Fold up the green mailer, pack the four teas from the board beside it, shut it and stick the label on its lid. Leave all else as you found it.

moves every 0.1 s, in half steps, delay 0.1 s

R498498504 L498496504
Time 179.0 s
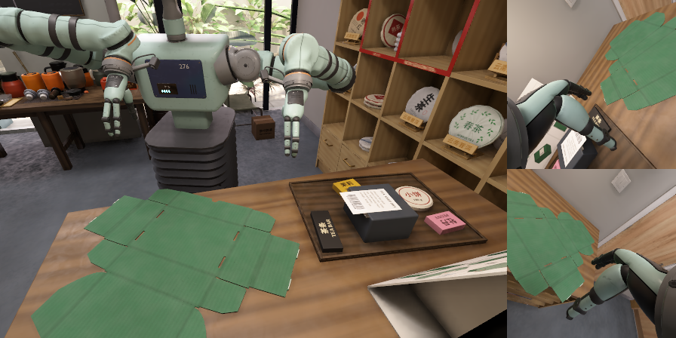C532 R420561401500600500494500400080t513490603i518589604m503590605e347509424 L520566387500600500506500600081t513510603i518411604m503411605e568548463

R498490504e501482507 L498490504e502462510
R498474504e505448519 L498474504e506400527
R498456505498500499500e505426528 L498454505498500499500e501364533
R497448507e505422528 L499446508e492366527
R496450505e506430527 L499450506e491396516
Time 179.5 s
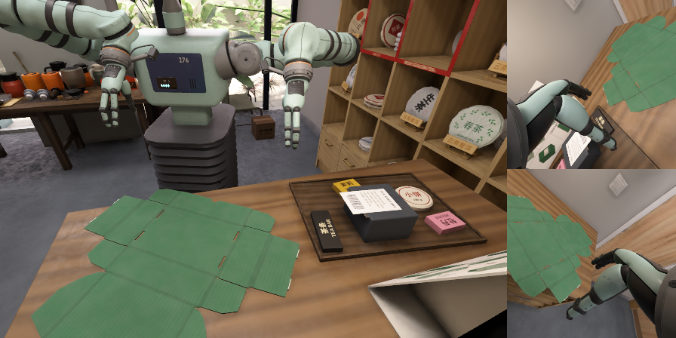C532 R421556401500600500494500400080t513490603i518589604m503590605e348499428 L520561387500600500506500600081t513510603i518411604m503411605e568529468

R496458498e506438520 L500458500e496436505
R498474495e507450514 L499472497e499466497
Re508470508 L499490497e500484496
Le499496497
hold
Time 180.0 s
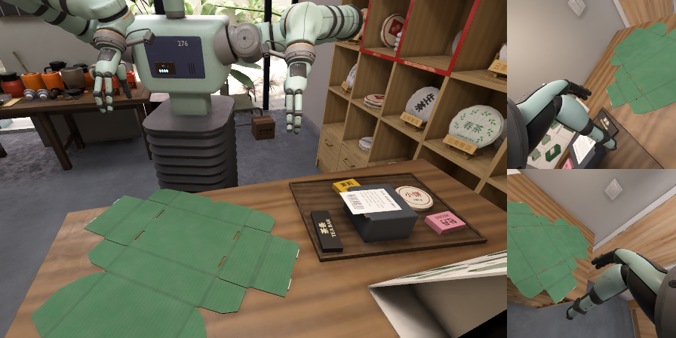C532 R421547401500600500494500400080t513490603i518589604m503590605e350483433 L521552387500600500506500600081t513510603i518411604m503411605e567511470

R497496503500500500500 L497494503500500500500
hold
R498496504 B501499499
B506493495
B515481488
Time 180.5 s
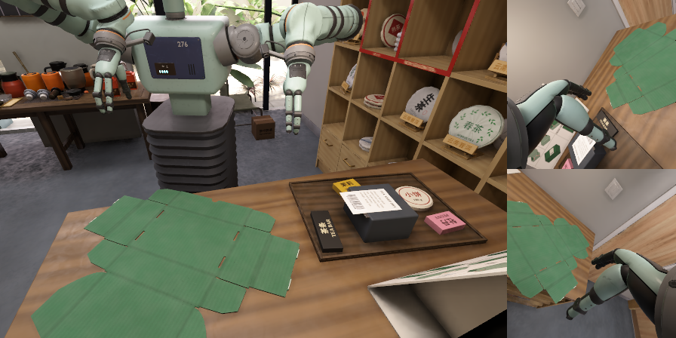C532 R420547401500600500493500400080t513490603i518589604m503590605e350483433 L520552387500600500507500600081t513510603i518411604m503411605e567511469

B523470481
B529463475
B531461474
B528464477
B521473482
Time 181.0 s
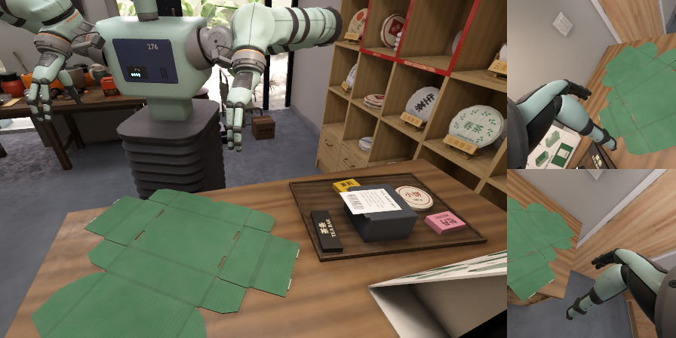C532 R390548389501600501485501401080t513490603i518589604m503590605e326483429 L489552366501600500515500599081t513510603i518411604m503411605e546512447

B511486490
hold
hold
hold
hold
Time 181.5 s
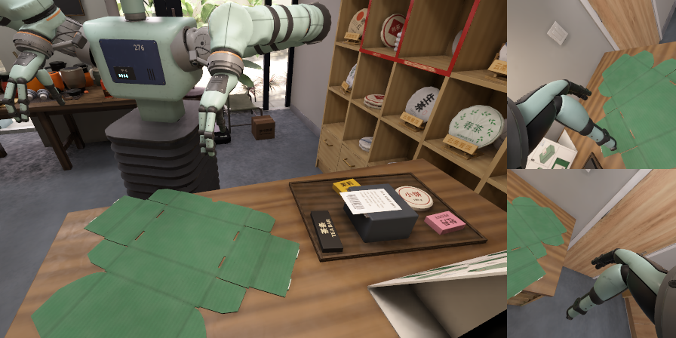C532 R385547389499600500483499401080t513490603i518589604m503590605e318482427 L483552363500600500517500598081t513510603i518411604m503411605e537510440

R486502492
hold
hold
hold
hold
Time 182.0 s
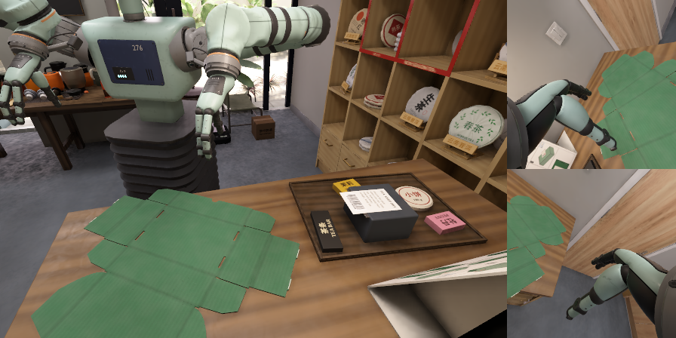C532 R383547387500600500483500402080t513490603i518589604m503590605e317483427 L481552362500600500517500598081t513510603i518411604m503411605e537511439

hold
Lt500501500i500498500
Lt500507497i500492496m500495498
Lt500513493i500486493m500489494
Lt499517489i500482488m500482489
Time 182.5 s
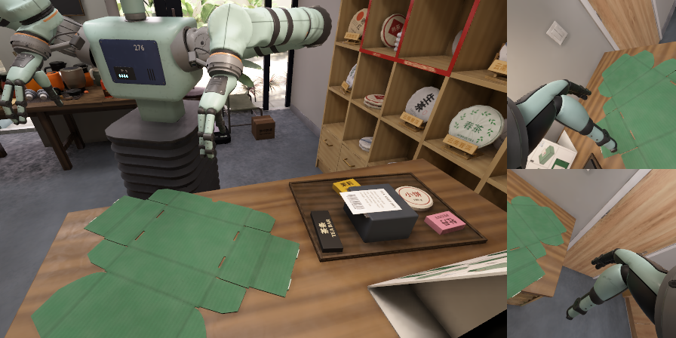C532 R384547387500600500483500401080t513490603i518589604m503590605e317483427 L482552362500600500517500598081t513514602i518409603m503408604e537512439

Lt500515488i500485489m500487490
Li500490491m500491492
Lt500505495i500494493m500494494
Lt500502498i500497496
Lm500497498
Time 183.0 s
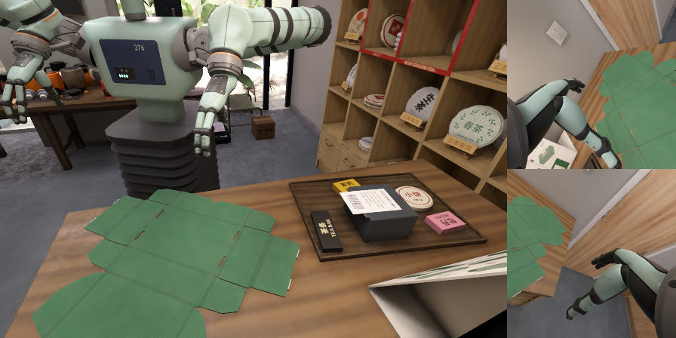C532 R384547387500600500483500401080t513490603i518589604m503590605e317483427 L482552362500600500517500598081t512531589i518390590m503391592e537511439

Rt506503501i500503499m500501500
Rt531522501i501508497m500508499
Rt549548489i503521488m500521494
Rt544571472i504527481m500528489
Rt513578460i504524481m500526486
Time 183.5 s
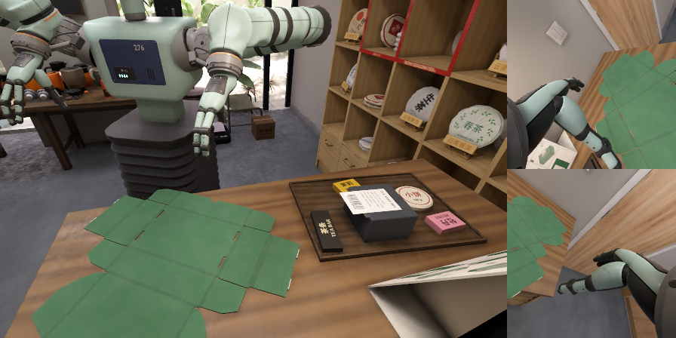C532 R384547387500600500483500401078t540506605i519596601m503598604e317483427 L482552362500600500517500598081t512531589i518390590m503389591e537511439

Rt489558466i502515485m500520486
Ri501505494
Ri500502497m500506494
Ri500500499
R498498504501500498500t496502500i500501499
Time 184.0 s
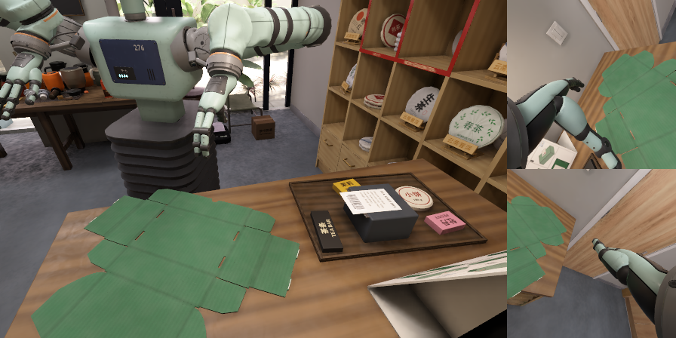C532 R384547387500600500483500401025t550585563i522618584m503628587e317483427 L482552362500600500517500598081t512531589i518390590m503389591e537511439

R505506504504502495500t497502500i500501499
R515518506512504488500t498501500i500501499e503516488
R525528509519506478500i500501498e500524485
R536538512527510468500i500502497e498536479
R549546517536516459500e500548474
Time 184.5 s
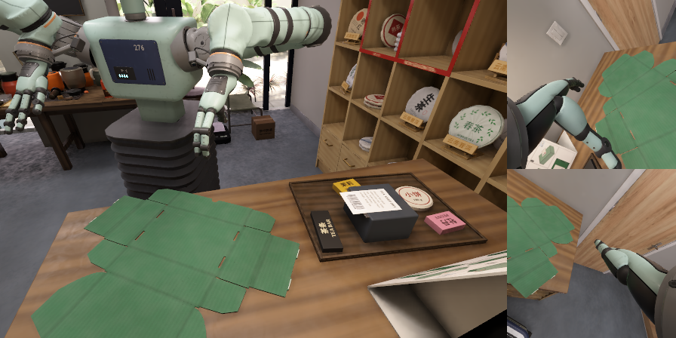C532 R389553389513599511480514403023t546587563i522618584m503628586e317486425 L482552362500600500517500598081t512531589i518390590m503389591e537511439

R561548520544524449500e499560471
R573546519553532440500e498572471
R583540515560540432500i501502497e498586471
R589528506570552426500e496602474
R590516489579566419500e495614481
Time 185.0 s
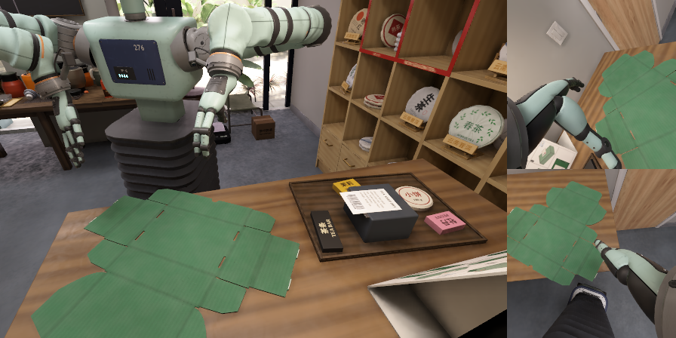C532 R409564393561569539476563426024t546587563i522618584m503628586e318504417 L482552362500600500517500598081t512531589i518390590m503389591e537511439

R584506467588578414500e499624488
R573496449597586414500e503630499
R562486442606588413500e512630507
R555480445613584412500e522626514
R540480450620580411500
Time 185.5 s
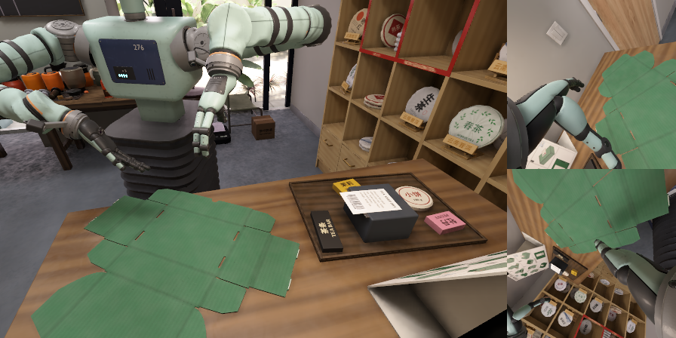C532 R434561379594471482532593517024t546587563i522618584m503628586e319536414 L482552362500600500517500598081t512531589i518390590m503389591e537511439

R518492449629578410500
R494518449634574408500e541620540
R474550454637574407500e546616551
R461578463638576410500e550602555
R453600477632574423500e547574547
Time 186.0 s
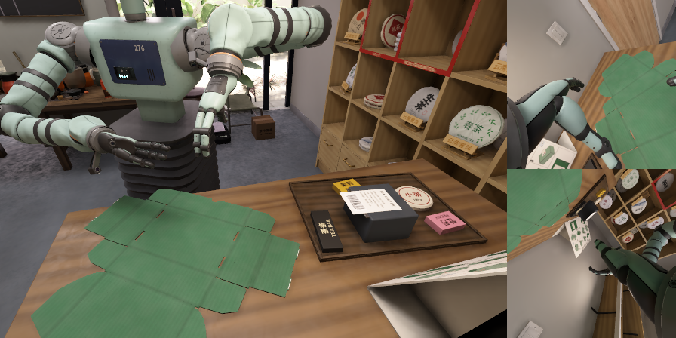C532 R432569362523503403596487523024t546587563i522618584m503628586e329568423 L482552362500600500517500598081t512531589i518390590m503389591e537511439

R451604487618568445500e534536522
R452586490598556471500e520498494
R453566497582544488500e510474476
R457550508573536497500e505464469
R460538517566532503500e505462469
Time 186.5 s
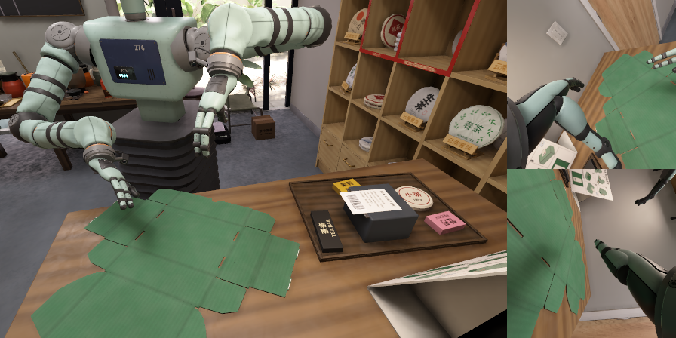C532 R418596360491583445576470442024t546587563i522618584m503628586e336574426 L482552362500600500517500598081t512531589i518390590m503389591e537511439

R462524527561530505500e506464472
R465512535558526508500e505464474
R467504536553522508500e504464476
R468496532544518509500e501466478
R466490527539512506500e496468483
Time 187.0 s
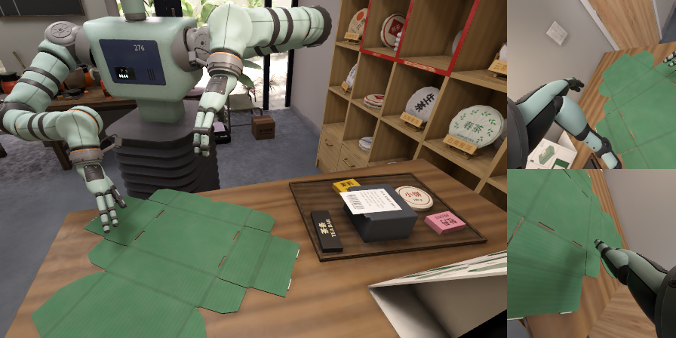C532 R408602370478598499558513420024t546587563i522619584m503628586e337565419 L482552362500600500517500598081t512531589i518390590m503389591e537511439

R464486521535508504500e491468485
R467482516530508502500e488470488
R468482512523506502500e487476490
R474482508520504500500e488478493
R480486506514502497500e490484493
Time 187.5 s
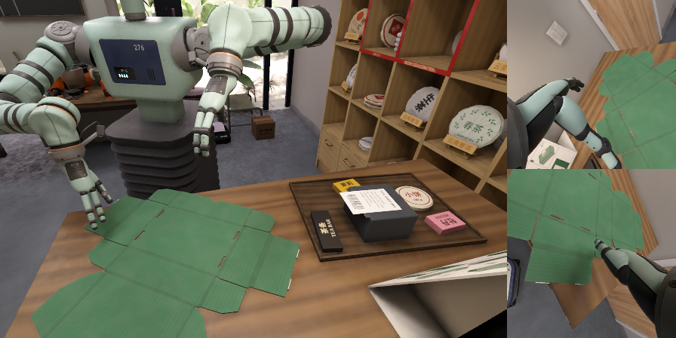C532 R400599375476593528552537423024t546587563i522619584m503628586e333557416 L482552362500600500517500598081t512531589i518390590m503389591e537511439

R488490503507502499500
R492492503i500500499
R497494503502500501500
hold
Ri500501499
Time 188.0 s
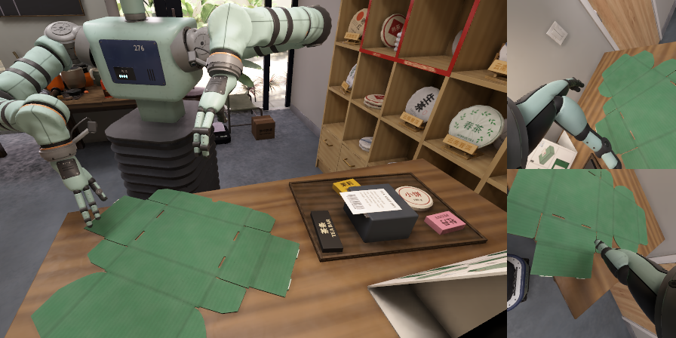C532 R397597376477591534551541424023t546587563i522617586m503628586e331555415 L482552362500600500517500598081t512531589i518390590m503389591e537511439

Ri500503496
hold
hold
R496496505
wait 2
R499496502
hold
R499500502 L501502498
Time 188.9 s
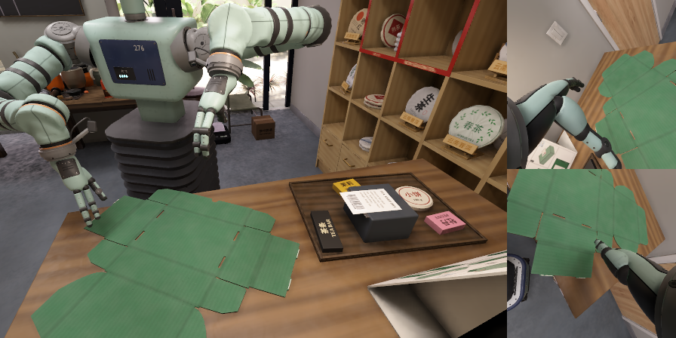C532 R397597376477591534551541424023t546587563i522618585m503628586e331555415 L482552362500600500517500598081t512531589i518390590m503389591e537511439

R498516504 L516524479503502499500
R498530504 L532548457503504499500
R500520500498500499500 L541564450508508497500
R500504500 L542570453511512496500
L541572457513516495500
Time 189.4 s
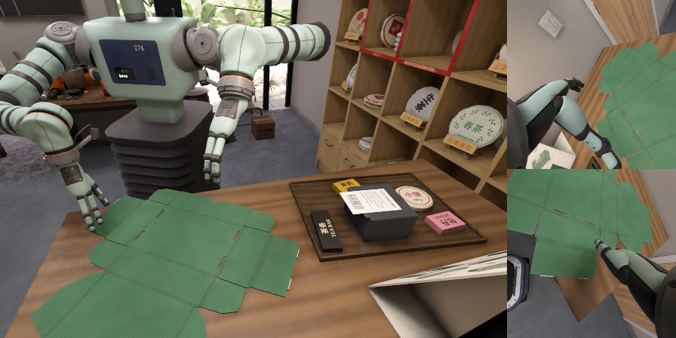C532 R397602376477591534551541424023t546587563i522618585m503628586e331557416 L488562354501600504521496598081t512531589i518390590m503389591e537521435

L540574463517518492500
L540576468517518492500
L540578469513516495500
L538580473511512494500
R498498504 L536582479509510495500
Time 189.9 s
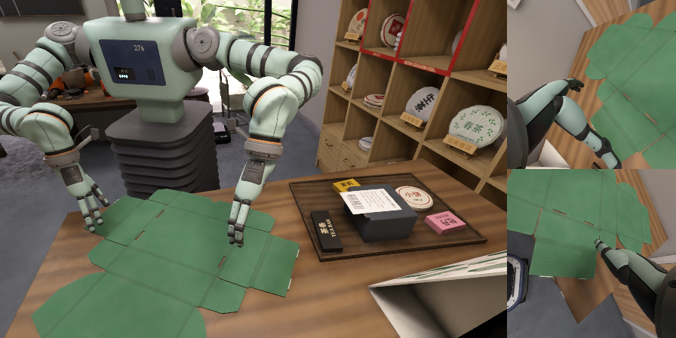C532 R397602376477592533551540424023t546587563i522618585m503628586e331557416 L500584343507598519536480591081t512531589i518390590m503389591e531538425

L532584481507510494500
L525580487506508496500
Ri500502497 L514548493
L503512499499502497500
hold
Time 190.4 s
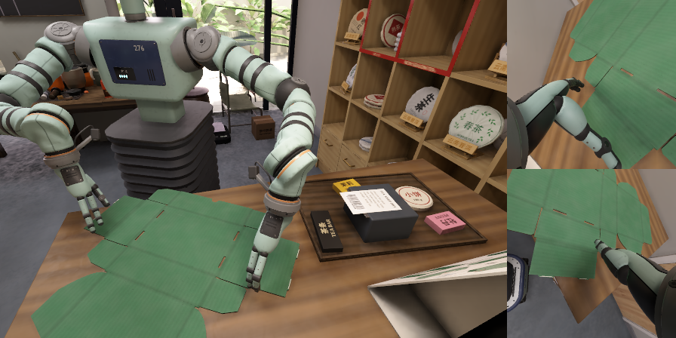C532 R397602376477591533551540424024t546587563i522618584m503628586e331558416 L508605338511596525542473586081t512531589i518390590m503389591e524549419

hold
hold
hold
hold
L497492503
hold
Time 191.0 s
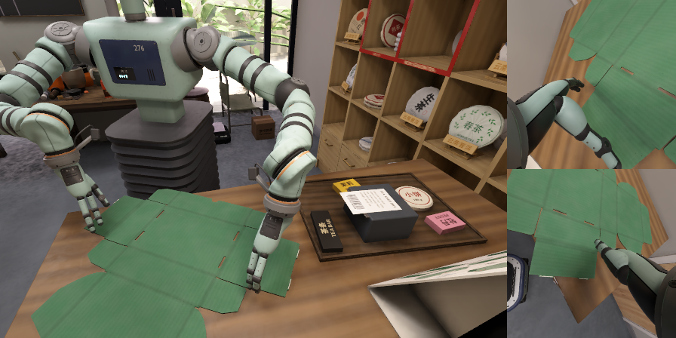C532 R397602376477591533551540424023t546587563i522618585m503628586e331558416 L508605338512596525542473586081t512531589i518390590m503389591e524549419

hold
hold
R499518502 L499516502
R500536500 L500536500
R500532500 L500532500
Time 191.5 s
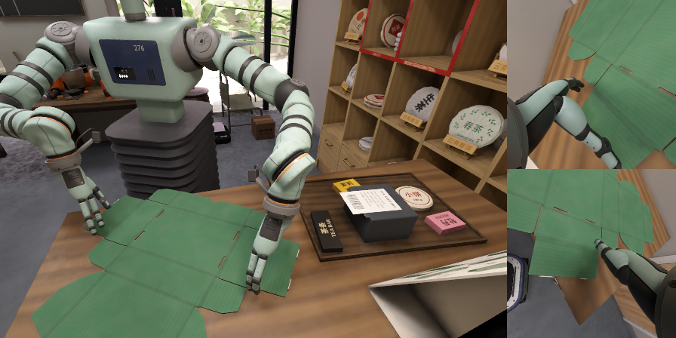C532 R397605376477591533551541424023t546587563i522618585m503628586e331559417 L508608338512596525542473586081t512531589i518390590m503389591e524550419

R497520501 L500520504
R496508505 L499508517500498500500
R492500508500498500500 L499498532
R490498509500496500500 L502498549501496498500
R487498510500496500500 L504498561
